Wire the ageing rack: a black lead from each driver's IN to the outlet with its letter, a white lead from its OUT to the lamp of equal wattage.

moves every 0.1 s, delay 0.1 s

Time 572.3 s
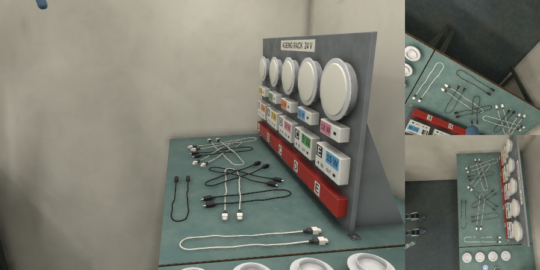C517 R407480400500600500486500599142t500418647i571541647m429541647e330447427

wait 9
R500502500t500501500i499500500m501500500
R501509500500499502500t500512500i490494500m510494500
R503518501500498502500
R508525502496495499500t500511500i491495500m509495500
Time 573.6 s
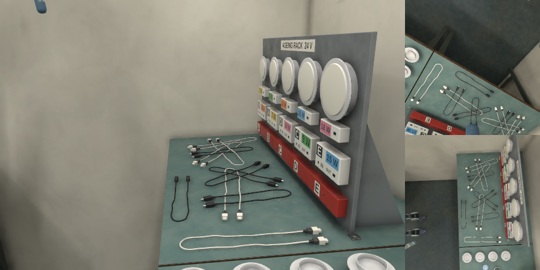C517 R407483400498600500485500599135t500425647i565538647m435538647e330447427

R511528503491490495500t500507499i491495499m509495499
R514526504488486491500t500506500i491495500m509495500
R518523504486484488500t500505500i491495500m509495500
R520522504486483487500t500506500i490494500m510494500
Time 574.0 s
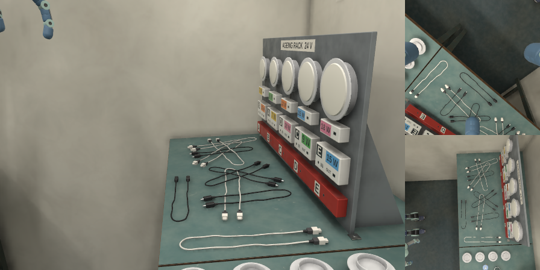C517 R413494401508599487469515594111t500435647i554531647m446531647e325446430

R520523505488483488500t500507500i490494500m510494500
R519524504490486492500t500508500i490494500m510494500
R518524503493489496500t500508500i490494500m510494500
R514522502497493499500t500508500i490494500m510494500
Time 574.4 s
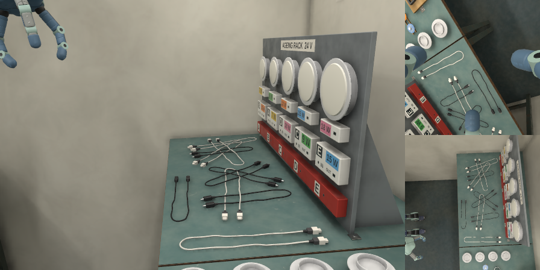C517 R422505403527593476453535581088t500443647i543525647m457525647e319444433

R509516501499498501500t500508500i490494500m510494500
R504509501500500501500t500508500i489494500m511494500
Rt500511500i489494500m511494500
Rt500512500i489494500m511494500
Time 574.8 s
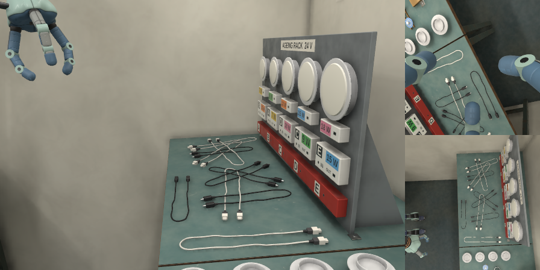C517 R425511404527593475449536578064t500453647i531518647m469518647e322445432

Rt500512500i489494500m511494500
Rt500512500i493496500m507496500
Rt500513500i495497500m505497500 B502501500
Rt500513500i496498500m504498500 B506504499
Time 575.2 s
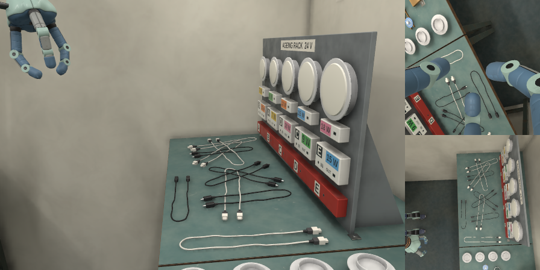C517 R425511404527593475449536579035t500470647i520512647m480512647e322445433

Rt500504499i494496498m506496498 B512508499
Rt500513494i481489490m519489490 B519513498
Rt500506498i493496497m507496497 B525517497
Rt500513495i488493493m512493493 B530521497
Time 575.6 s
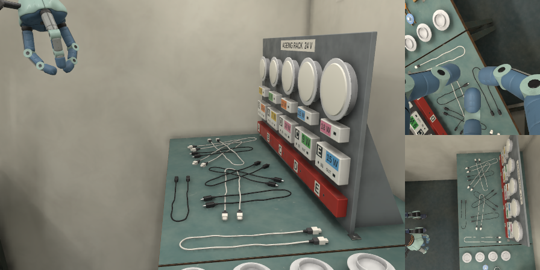C517 R432510409527593475450536579007t500483643i507504642m493504642e329445439

Rt500496502i506504503m494504503 B535524496
Rt500496503i510506505m490506505 B540527496
B544530495
B547532495
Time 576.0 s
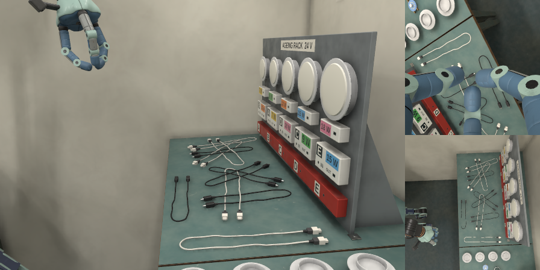C517 R445510420527593475451536579017t500481645i513508645m487508645e340445448

B550534495
B553535495
B555536494
B555537494
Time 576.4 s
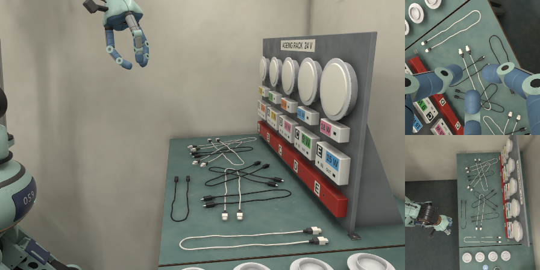C517 R468510438526593474452536580024t500480647i517510647m483510647e366445470

B554537494
B554537494
B552535494
B551534495
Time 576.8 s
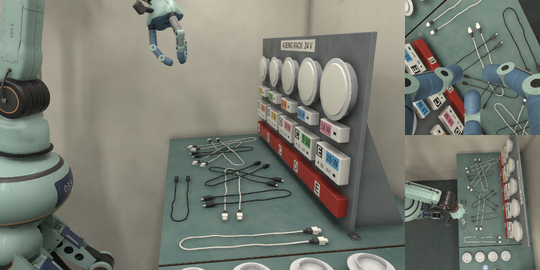C517 R487511453526593474454536581024t500480647i517510647m483510647e383445484

B549533495
B545530495
B540527496
B536525496
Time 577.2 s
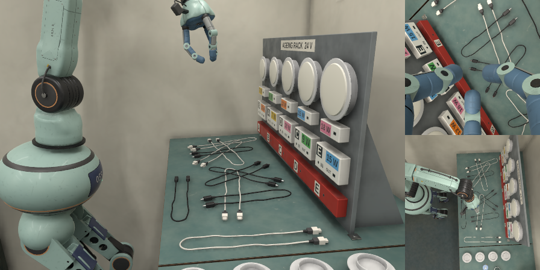C517 R507511467525593473455536582024t500480647i517510647m483510647e403445500

B531522497
B526518497
B521514498
B515510498
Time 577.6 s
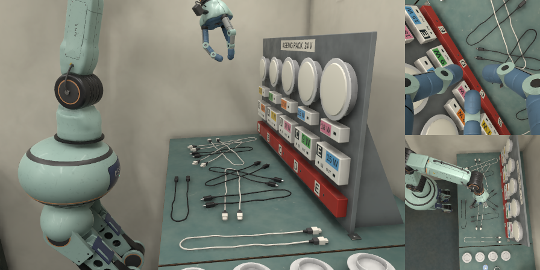C517 R519511476525593473456536582024t500480647i517510647m483510647e418445513

B509506499
hold
hold
hold
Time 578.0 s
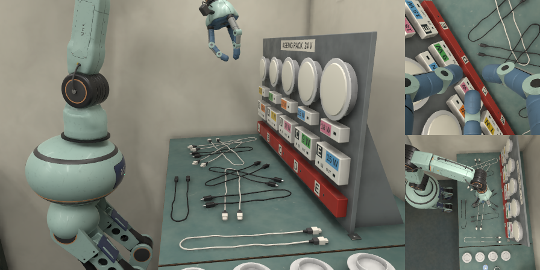C517 R522511478525593473456536582024t500480647i517510647m483510647e421445514

hold
hold
hold
R499504500e500504500
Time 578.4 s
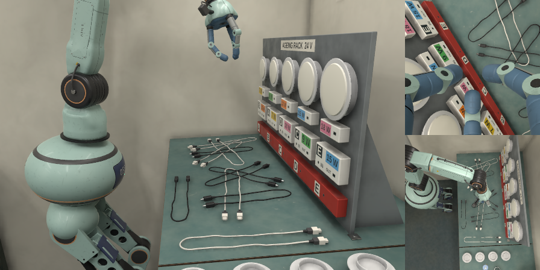C517 R521511477525593473456536582024t500480647i517510647m483510647e420445514

R499509500e500509500
R499513500e500515500
R500516500500500500500e500519500
R500521500e501522500
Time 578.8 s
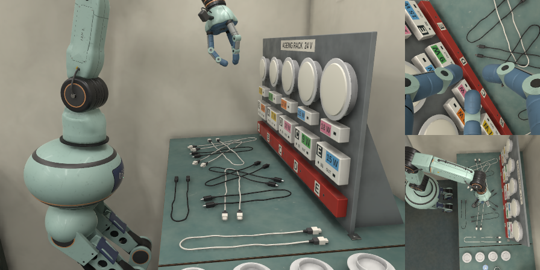C517 R521515477525593473456536582024t500480647i517510647m483510647e420448514

R500524500e500522500
R500524500e500521500
R500523500e500521500
R500521500e500521500
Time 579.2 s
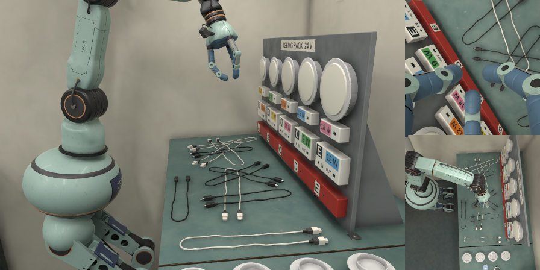C517 R521527477525593473456536582024t500480647i517510647m483510647e421460514

R501519500e501520500
R501520500e501519500
R500520500e501519500
R500521500e500520501
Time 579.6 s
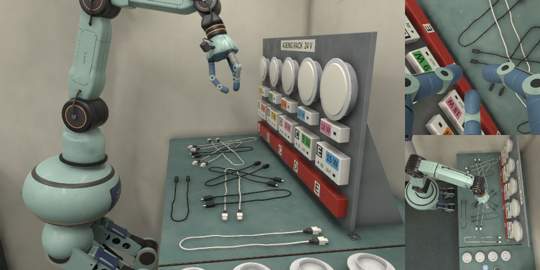C517 R521535477525593473456536582024t500480647i517510647m483510647e421467515

R500519500e501520501
R501520500e501520501
R501523500e501521501
R500521500e501521501
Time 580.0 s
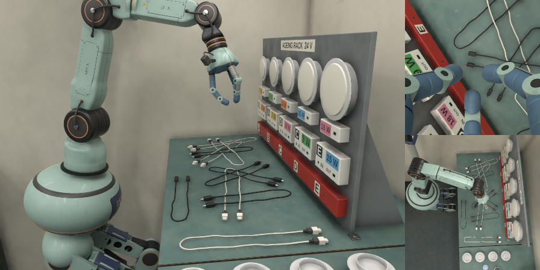C517 R522546478525593473456535582024t500480647i517510647m483510647e421478515

R500520500e501521501
R501521500e501521501
R501521500e501521502
R500520500e501521502
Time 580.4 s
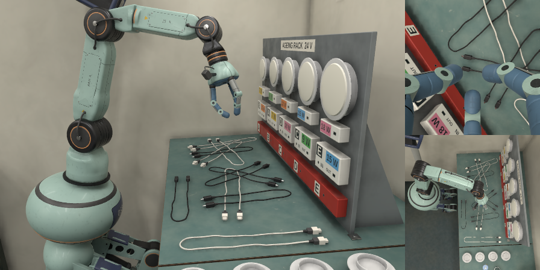C517 R522554478525593473456536582024t500480647i517510647m483510647e422485515

R500519500e501521502
R500519500e501521502
R500518500e500521502
R500520500e501521502
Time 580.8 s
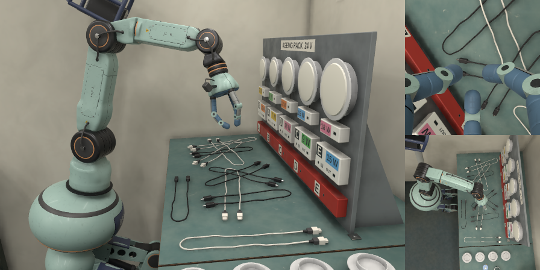C517 R522563477525593473456536582024t500480647i517510647m483510647e422497517

R499519500e500520502
R499517500e499519503
R499514500e499518502
R499510500e500514502
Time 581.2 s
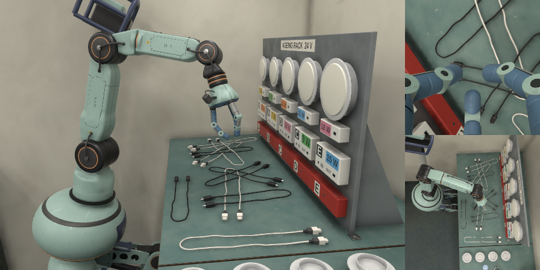C517 R521571478525593473456536582024t500480647i517510647m483510647e422505518

R499505500
hold
hold
hold
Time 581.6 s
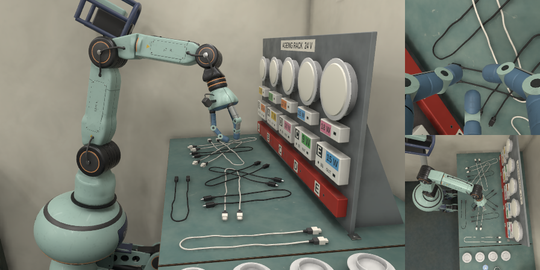C517 R521572477525593473456536582024t500480647i517510647m483510647e421507518

hold
R506508502499499500500
R513515504498497501500
R517520506494493499500
R519522508489490496500
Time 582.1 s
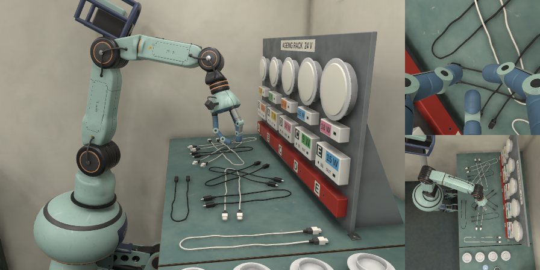C517 R525576479525592471453538580024t500480647i517510647m483510647e425507517

R519522509486487493500
R520522509485484490500
R519522509487482490500
R518522508489482491500
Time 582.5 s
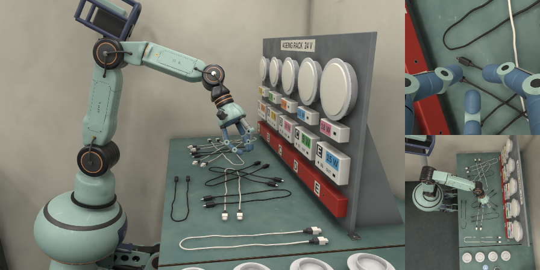C517 R533585482540583461445556562024t500480647i517510647m483510647e424507517

R517525505492485493500
R515527502496488496500
R511523499499493500500
R507517498
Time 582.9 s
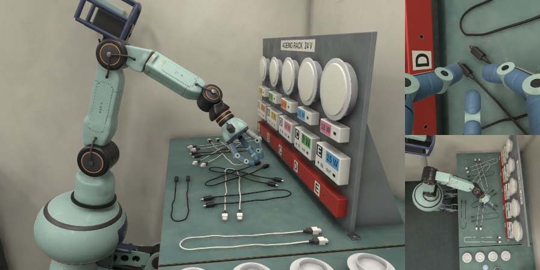C517 R541596485557574464438568540024t500480646i517510647m483510647e430509517

R503509498500500501500
hold
hold
R500500500
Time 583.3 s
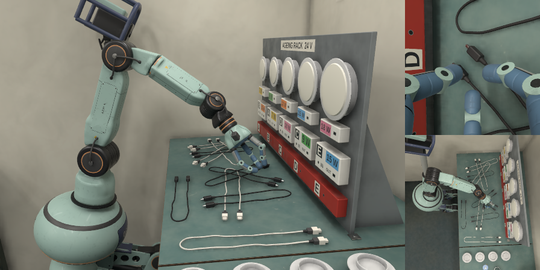C517 R542600484557574464437567540024t500480646i517510647m483510647e432509516

R501501500
R504504497500501500500
R507508494
R510511492500501500500
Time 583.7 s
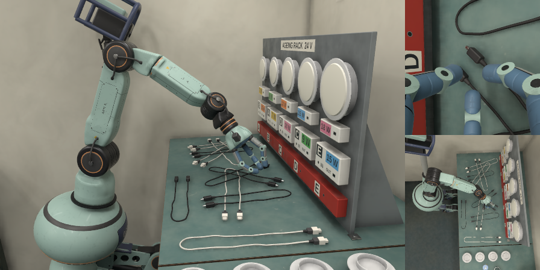C517 R544601483556574464438567540024t500480647i517510647m483510647e433510516

R511512491500502500500
R512512491
R512512492
R510511493
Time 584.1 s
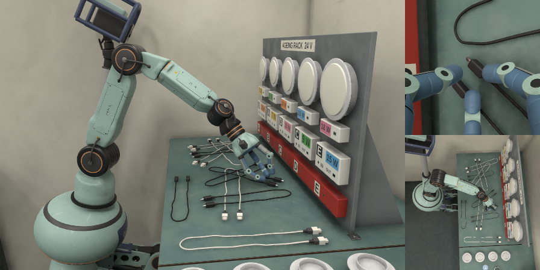C517 R549607479555575463438567542024t500480647i517510647m483510647e441514515

R509509493
R505507495
R503504498
R501503500
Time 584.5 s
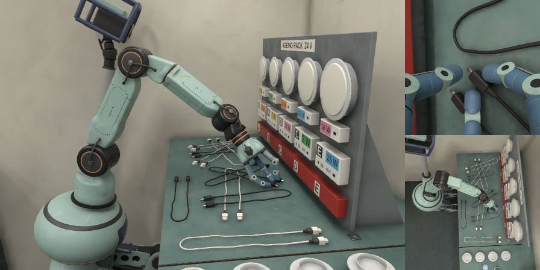C517 R552610477555575463438567542024t500480647i517510647m483510647e445515514

R501503500
R500502500
hold
Ri500501500
hold
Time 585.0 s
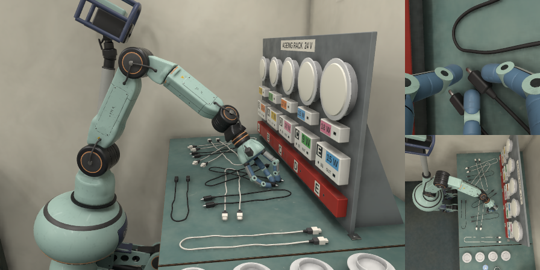C517 R552611477556574463438567541023t500480647i517509646m483509647e445516514

Rt500501500i499501500m501501500
Rt500505498i494497497m506497497
R500502500t500510495i486493493m513493493
Rt500516492i480489488m520489488
R500500500i482490489m518490489
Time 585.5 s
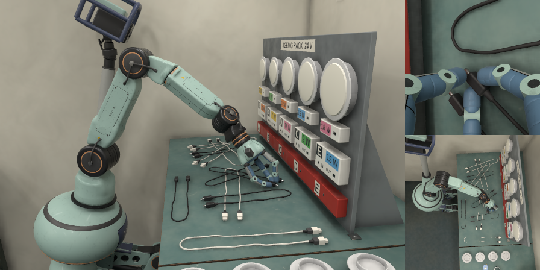C517 R552611477556574463438567542011t500487643i512506644m488506644e446516514

Ri484493491m516493491
Rt500502499i485496492m515496492
R500501500t500504499i483495491m516495491
R500502500m517495491
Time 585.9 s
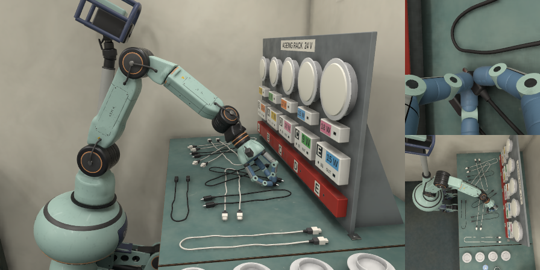C517 R552611477556574463438567542006t500492641i512503643m488503643e446516514

R500502500t500504498
R500502500i482495490
R500503500
R500504500m518496490
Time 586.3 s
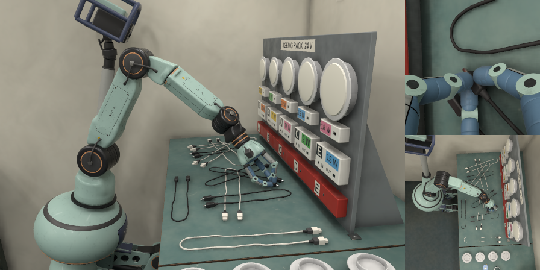C517 R552612477556574463438567541005t500492641i512503644m488503643e446516514

hold
hold
Ri482496490
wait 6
R501503499
R501499499t500504499i481496490m519497490
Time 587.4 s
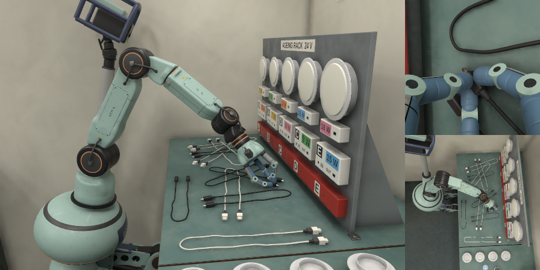C517 R552612478556574463439567541006t500492641i512503644m488503643e446516514

R500495500
R500491500i481496489
R499487501m519496489
R498484501
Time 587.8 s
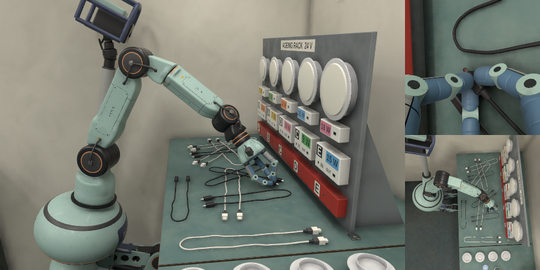C517 R552610477556574463438567541005t500493642i512504644m489504644e445515514

R497483502
R496484503i480496488
R497487503m519497489
R498492501
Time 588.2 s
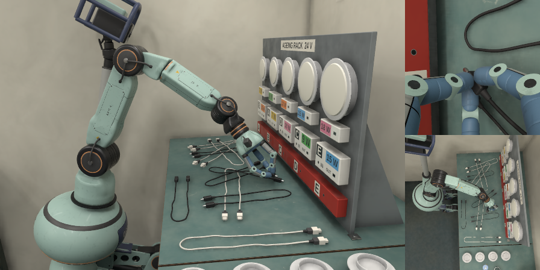C517 R551603478556574463438567542005t500493642i512504644m489504644e441513515

Rt500502499m520497489
hold
hold
R502496498498499498500
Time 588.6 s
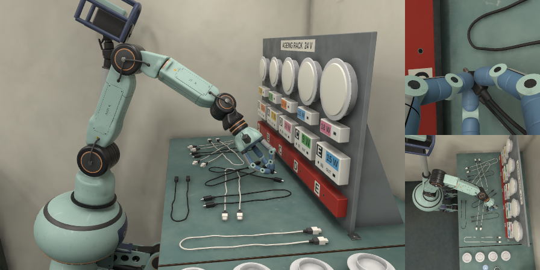C517 R550601479556574463438567541005t500493642i512504644m489504644e439513515

R504493496497498496500
R504493495496495494500
R504495494495492494500i479496488
R504496493495488494500t500501499
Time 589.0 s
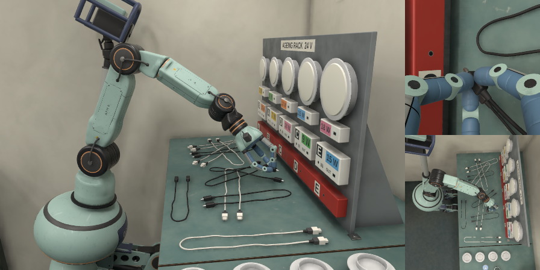C517 R552598477561570462441572536005t500493642i512504644m489504644e438512515

R504498492496485495500m520497488
R504500492498484496500
R504501492498484496500
R506501491498482496500
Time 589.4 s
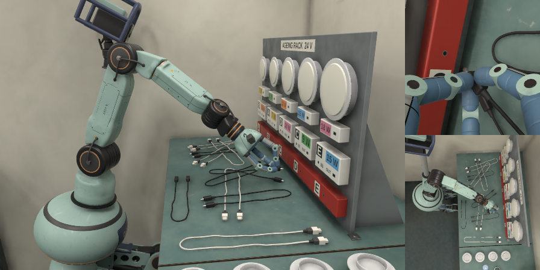C517 R555597474574562475441578518005t500492641i512504644m489504644e438512513

R507501491499481496500t500501500
R508502492501483499500
R508502493501486503500m521497488
R507502495501489504500
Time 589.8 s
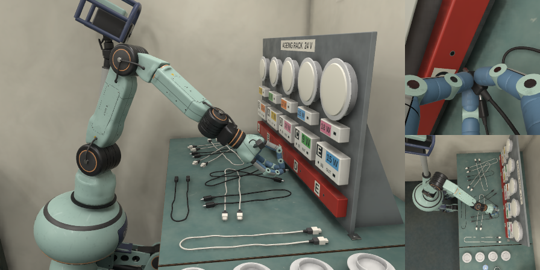C517 R557598471580559493441581503005t500492642i512504644m489504644e441514509

R507501497501492504500i479497487
R508501498500495503500
R510501498500497502500
R507500499
